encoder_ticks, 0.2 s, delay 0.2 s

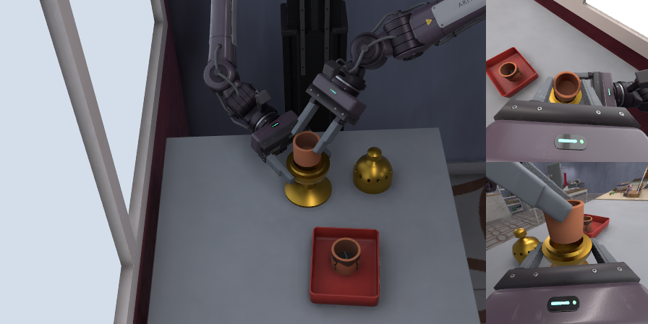R joints -26 -6 5 82 -45 13 154, 392 -37 926, 77 62 -17, 62 -78 0, 89. L joints 66 37 -124 113 10 -35 -109, 392 -33 1004, 47 -59 -66, -78 -62 0, 55. Torso joints 945. Camera 1510 -74 2175, -67 -6 -74, -1 100 -7
1752,1984,2102,2981,1534,2193,3797,89,2804,2470,638,3338,2166,1655,807,55,945

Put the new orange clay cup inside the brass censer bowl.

1752,1984,2101,2980,1533,2194,3797,79,2794,2464,632,3324,2180,1662,799,48,945
